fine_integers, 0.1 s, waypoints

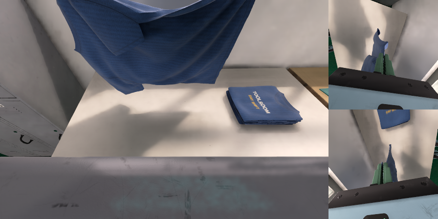R 588 -298 1391, 28 1 -96, -96 1 -28, 4. L 588 311 1379, 28 -1 -96, 96 0 28, 4. Base. Head 0 52. Camera 87 -4 1432, 62 0 -79, 0 -100 0
58847,-29844,139150,-20591,20701,-2892,381,58814,31117,137931,20629,20698,2815,360,0,0,0,-11,9073

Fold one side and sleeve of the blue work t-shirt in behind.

59248,-29474,139130,-20619,20717,-2910,221,59222,31501,137729,20669,20729,2712,0,-713,-447,0,-106,9097
